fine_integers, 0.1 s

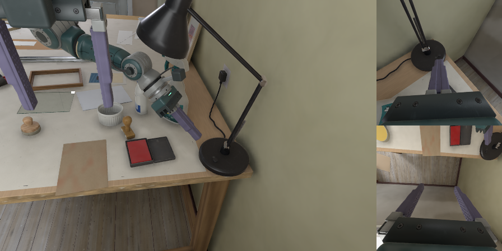R 293 38 1110, -2 7 -100, 82 57 3, 80. L 381 321 886, 75 7 -66, 9 -100 0, 0. Camera 515 -137 1272, -26 75 -60, 91 40 11
29316,3817,111019,-14344,-27387,-841,8000,38129,32095,88588,-28280,-1197,-12751,0

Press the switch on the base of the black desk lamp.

29315,3818,111019,-14344,-27386,-841,8000,39047,32184,87887,-28276,-1182,-12757,0
